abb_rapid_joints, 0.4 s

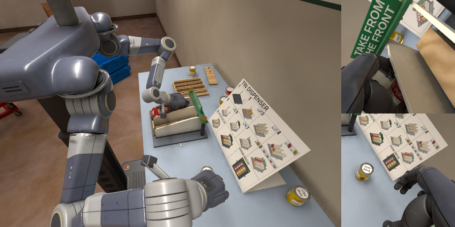R joints 102 56 -55 104 -95 99 141, 333 -440 242, 0 0 -100, 87 50 0, 59, tips 16 10 124, 23 84 126, 7 83 125, -10 40 66, -22 39 59. L joints 13 70 -124 111 20 -106 107, 388 93 77, 17 38 -91, -98 1 -18, 47, tips 15 -15 124, 24 -77 125, 6 -77 125, -10 -43 56, -22 -42 51. Torso joints 672. Base. Camera 247 -596 720, 9 71 -69, 98 -17 -5
T_ROB_R: MoveAbsJ [102.0,55.7,-55.2,103.8,-94.6,99.3,141.2], vmax, fine, tool0;
T_ROB_R: g_MoveTo 58.8;
T_ROB_R: Set_thumb [15.5,9.5,124.5];
T_ROB_R: Set_index [23.2,83.7,125.7];
T_ROB_R: Set_middle [6.6,83.0,125.3];
T_ROB_R: Set_ring [-10.0,40.5,66.3];
T_ROB_R: Set_little [-21.7,38.9,59.2];
T_ROB_L: MoveAbsJ [12.8,70.1,-123.9,111.2,20.3,-105.8,107.0], vmax, fine, tool0;
T_ROB_L: g_MoveTo 47.3;
T_ROB_L: Set_thumb [14.9,-14.9,124.2];
T_ROB_L: Set_index [23.5,-77.1,125.3];
T_ROB_L: Set_middle [5.9,-77.3,125.3];
T_ROB_L: Set_ring [-10.4,-43.2,55.8];
T_ROB_L: Set_little [-21.9,-41.6,51.2];
Set_torso [672.0];
Set_base [0.0,0.0,0.0];

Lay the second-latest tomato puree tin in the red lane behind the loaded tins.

T_ROB_R: Set_thumb [15.4,9.8,124.5];
T_ROB_R: Set_index [23.2,83.8,125.7];
T_ROB_R: Set_middle [6.6,83.2,125.3];
T_ROB_R: Set_little [-21.4,38.9,59.2];
T_ROB_L: MoveAbsJ [12.9,70.1,-123.8,111.3,20.4,-105.9,107.0], vmax, fine, tool0;
T_ROB_L: g_MoveTo 51.6;
T_ROB_L: Set_thumb [14.8,-12.2,124.4];
T_ROB_L: Set_index [23.5,-79.9,125.5];
T_ROB_L: Set_middle [6.0,-80.2,125.4];
T_ROB_L: Set_ring [-10.6,-43.5,55.5];
T_ROB_L: Set_little [-21.1,-40.8,51.9];
